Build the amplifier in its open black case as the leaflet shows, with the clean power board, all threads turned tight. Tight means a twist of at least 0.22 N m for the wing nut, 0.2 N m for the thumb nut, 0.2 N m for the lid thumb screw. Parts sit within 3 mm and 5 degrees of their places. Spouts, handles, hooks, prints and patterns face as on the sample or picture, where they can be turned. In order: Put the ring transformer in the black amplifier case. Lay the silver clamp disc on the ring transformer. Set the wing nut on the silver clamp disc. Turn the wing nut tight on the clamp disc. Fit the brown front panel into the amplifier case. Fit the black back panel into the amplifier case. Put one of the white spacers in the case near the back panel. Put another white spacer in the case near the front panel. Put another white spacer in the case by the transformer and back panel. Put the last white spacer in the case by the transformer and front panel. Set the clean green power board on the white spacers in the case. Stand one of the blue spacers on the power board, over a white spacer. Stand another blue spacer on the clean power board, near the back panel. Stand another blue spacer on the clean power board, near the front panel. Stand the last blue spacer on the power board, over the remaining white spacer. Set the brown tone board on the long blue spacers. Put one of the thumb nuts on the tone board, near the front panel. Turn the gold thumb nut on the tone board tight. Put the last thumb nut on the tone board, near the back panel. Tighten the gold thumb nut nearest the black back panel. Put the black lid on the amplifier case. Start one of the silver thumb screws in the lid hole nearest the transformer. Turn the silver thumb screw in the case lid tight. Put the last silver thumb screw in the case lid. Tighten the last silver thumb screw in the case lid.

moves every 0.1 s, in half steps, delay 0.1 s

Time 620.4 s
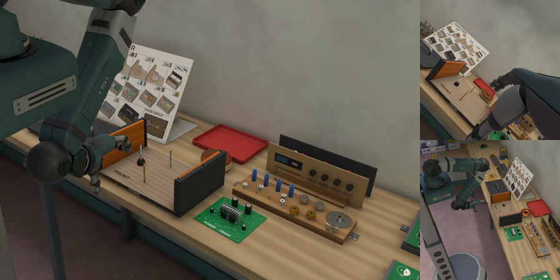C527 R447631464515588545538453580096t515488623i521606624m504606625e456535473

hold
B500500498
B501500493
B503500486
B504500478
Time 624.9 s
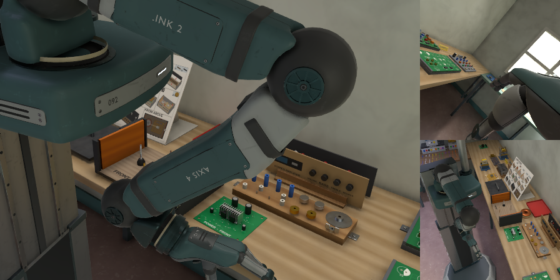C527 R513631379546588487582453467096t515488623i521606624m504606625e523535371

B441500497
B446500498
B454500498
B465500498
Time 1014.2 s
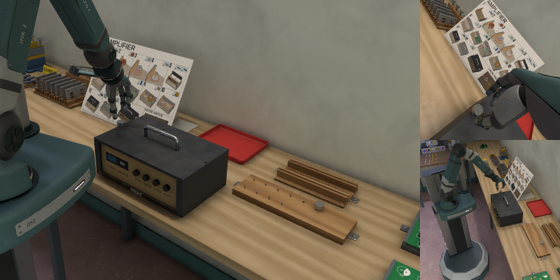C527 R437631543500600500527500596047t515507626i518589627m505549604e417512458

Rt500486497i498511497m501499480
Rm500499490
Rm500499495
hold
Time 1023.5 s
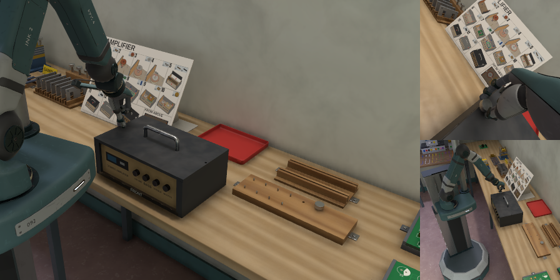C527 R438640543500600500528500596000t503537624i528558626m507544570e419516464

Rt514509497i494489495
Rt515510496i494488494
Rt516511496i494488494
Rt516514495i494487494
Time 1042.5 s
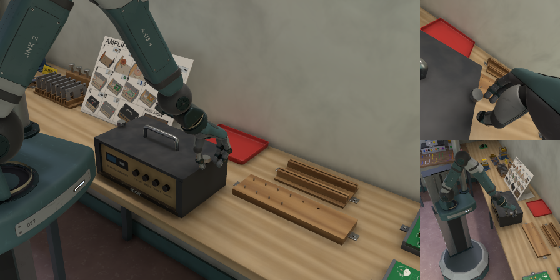C527 R506640489500600500584500554028t515525624i521568625m504568625e442514443

Rm500501500
Rm500501500
hold
R495500521500496500500
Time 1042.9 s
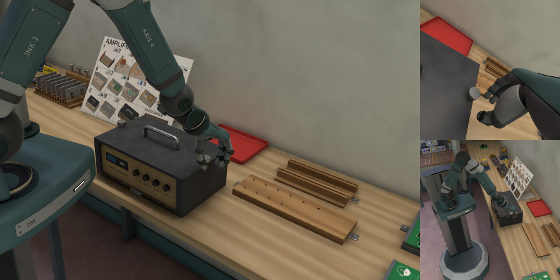C527 R506640489500600500584500554028t515525624i521568625m504569625e443514443

R489500559500488500500
R468500577500482500500
R437500564500480500500
R441498522
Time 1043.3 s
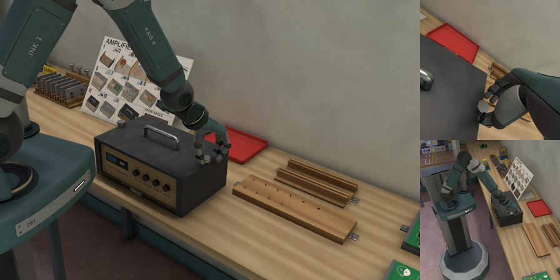C527 R502640500500600500578500562032t513522625i521568625m504569625e441515448

R480498464501504499500
R525500433500516500500
R559502434500520500500
R552502471m499491498
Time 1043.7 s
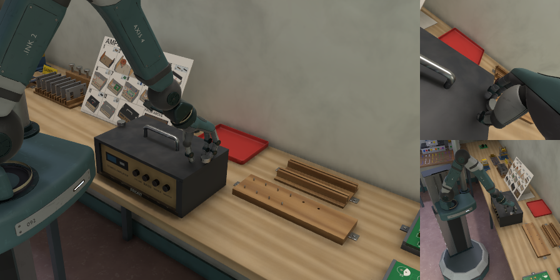C527 R500639494501600500580499559034t515525624i523574626m504573626e441514444

R523500531500498500500m500497499
R478500567499484501500
R440500562499480501500
R444498519
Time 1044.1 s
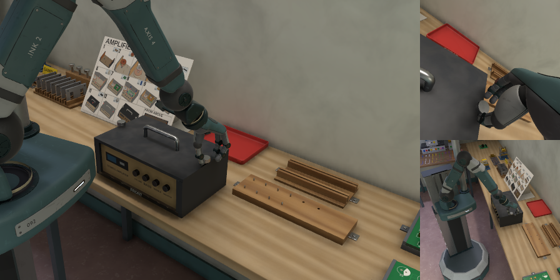C527 R502640500500600499578500562031t513522625i521568625m504568625e441515448

R480500461501506499500m500501500
R525500433501516499500
R559502434500520500500
R553502469m499491498
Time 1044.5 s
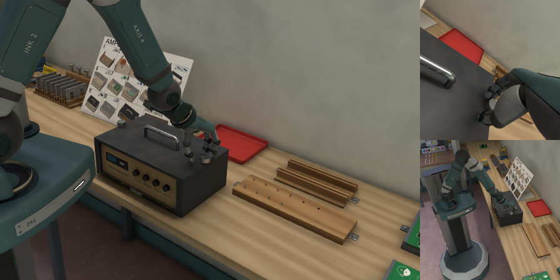C527 R500639494501600500580499559033t515525624i523573626m505573626e441514444

R523500531499498501500
R478500567499484501500m500499500
R440500562500480500500
R444500519
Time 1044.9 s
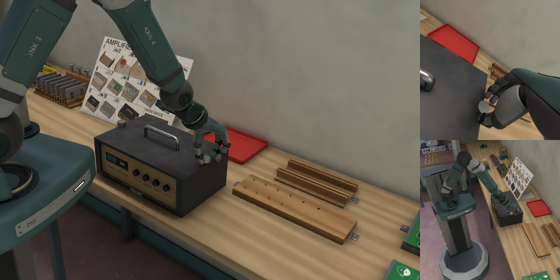C527 R502640500500600500578500562031t513522625i521568625m504568625e440515448

R482500460500504500500
R526500432500516500500
R559500434500522500500
R553502469m499491498
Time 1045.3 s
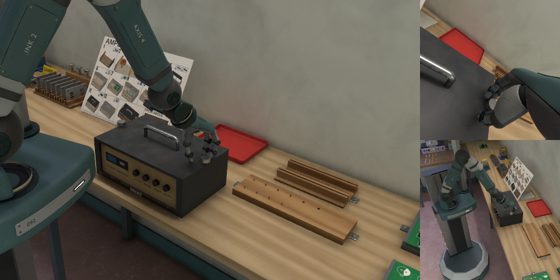C527 R500639494501600500581499559034t515525624i523574626m504573626e441514444

R523500531500496500500
R478500567499484501500m500499500
R438500563500480500500m500501500
R444498519
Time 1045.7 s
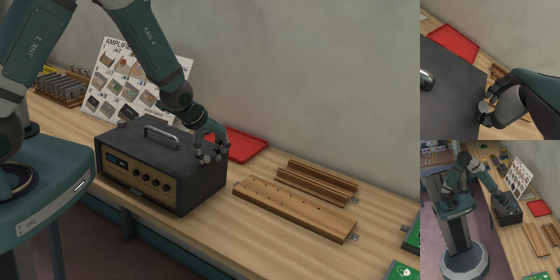C527 R502640500500600500578501562031t513522625i521568625m504568625e440515448

R483500461500504500500
R528500433500516500500
R559502434500522500500
R552502471m500491499
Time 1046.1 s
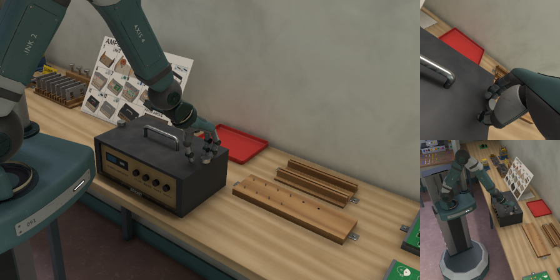C527 R501639494501600500581499559033t515525624i522573626m504573626e441514444

R522500532499496501500m500497500
R478500567499484501500m500499500
R440500562500480500500
R443500521t506505500
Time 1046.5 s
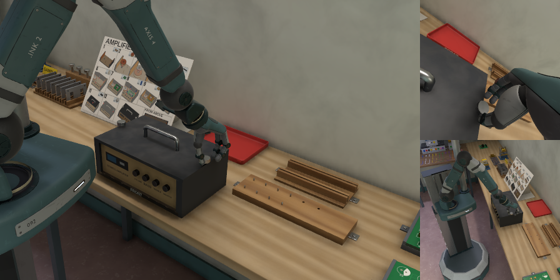C527 R502640500500600500578501562031t512522625i521568625m504568625e441515448

R480500461501504499500
R526500432500516500500
R559500434500522500500
R556502469m499492498
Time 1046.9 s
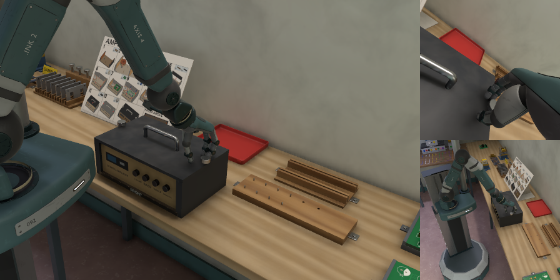C527 R500640494501600500580500560032t515526625i523570626m505574627e441514444

R526500528499498501500
R479500566499484501500
R438500563499480499500
R443498521501488499500
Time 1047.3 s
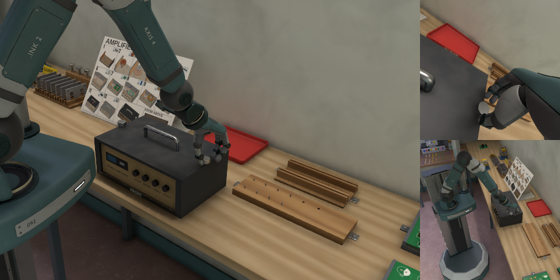C527 R502640500500600500578500562032t513521625i521568625m504568625e441515448

R483498461500504500500
R528500433500518500500
R559502437501522501500
R558502448500518500500
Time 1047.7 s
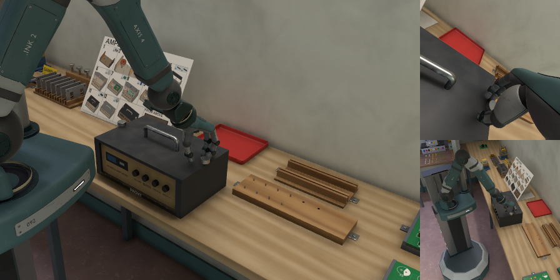C527 R500640494500600500581500559031t515525625i522570626m505572626e441514444

R534500471
R510500490
hold
hold
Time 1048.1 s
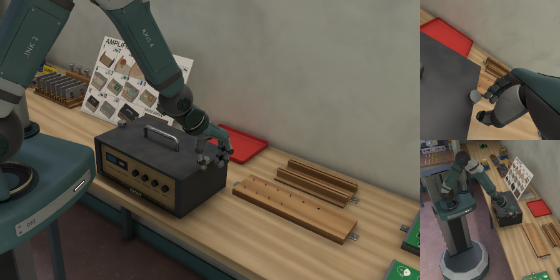C527 R506640489500600500584500554028t515525625i521568625m504568625e443514443

hold
R493500539500492500500
R482500577500484500500
R453500576500480500500
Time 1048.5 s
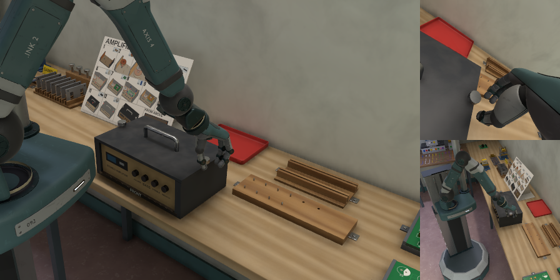C527 R505640494500600500582500558029t514525625i521568625m504568625e443515446

R432498550500482500500
R458498496500496500500t509508499
R503498442500512500500t502502499
R544500429501520501500
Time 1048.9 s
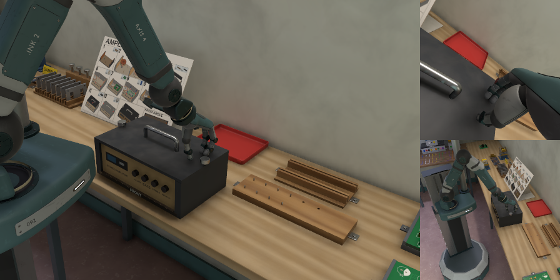C527 R497640498500600499577500563028t516526624i521568625m504568625e439513446

R561502448500520500500t499499500
R541502503500504500500m499496499
R502500558500488500500
R457500568500482500500
